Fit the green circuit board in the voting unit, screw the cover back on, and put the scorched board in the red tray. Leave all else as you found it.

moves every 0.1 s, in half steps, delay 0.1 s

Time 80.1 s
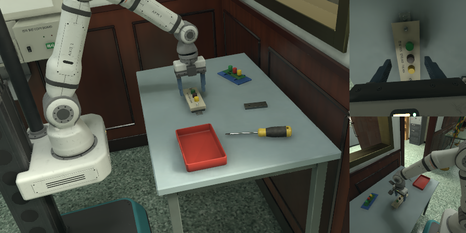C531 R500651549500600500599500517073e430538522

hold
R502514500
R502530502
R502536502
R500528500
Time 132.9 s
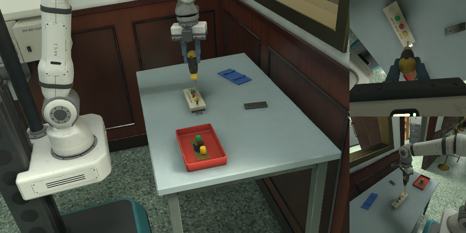C531 R502613531500600500595500468031e415532512

R498504502500610498500
R500496502500570498500
R502490500498518500500
R502490498498458498500
R502496496500410498500
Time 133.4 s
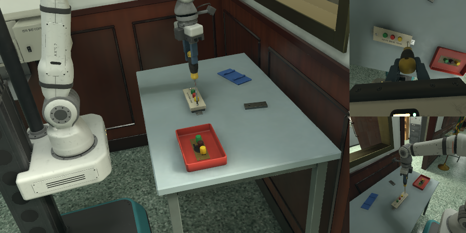C531 R502612532500600500549500413031e414532512

R502498496500388500500
R504500498500386502500
R504500500498386500500
R504500500498384500500
R504498500500384500500
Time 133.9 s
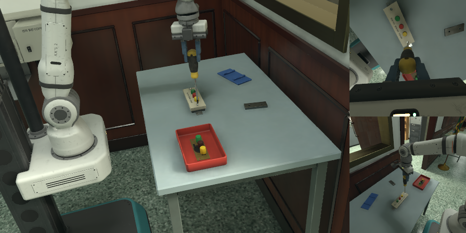C531 R503612531500600500600500491031e415532512

R504498500500386500500
R504498502500386500500
R502498504498384500500
R502500504498384500500
R502500504500384500500
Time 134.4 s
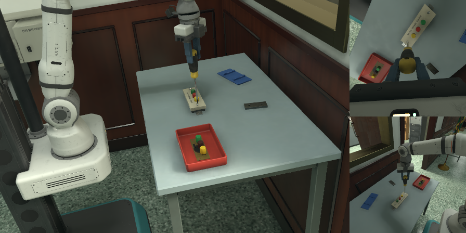C531 R503612532500600500555500583031e416532512

R502500504500384500500
R500500504498384500500
R498498506498386500500
R496498504500386500500
R496498502500384500500
